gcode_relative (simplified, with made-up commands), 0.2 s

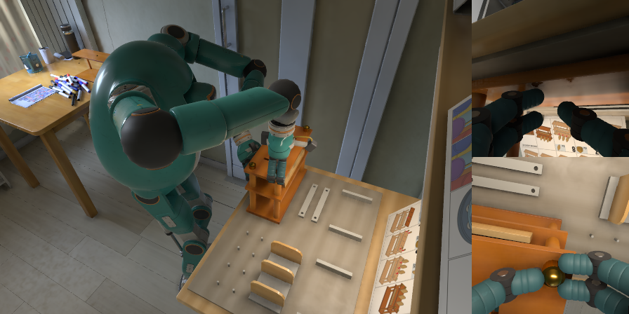R 383 -299 189, 0 1 -100, -23 -97 -1, 10, tips 0 -14 128, 12 14 130, -12 13 130. L 359 -185 43, 47 -64 -61, 80 59 0, 12, tips 0 15 145, 12 -14 147, -12 -14 147. Base. Camera 323 -867 753, -6 75 -66, 100 4 -5

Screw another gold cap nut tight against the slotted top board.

T1 G91 G1 X0.7 Y-0.2 Z0.1 A0.2 B0.3 C-24.9 S0.0
T2 G91 G1 X0.0 Y0.0 Z0.0 A0.0 B0.0 C0.0 S13.8
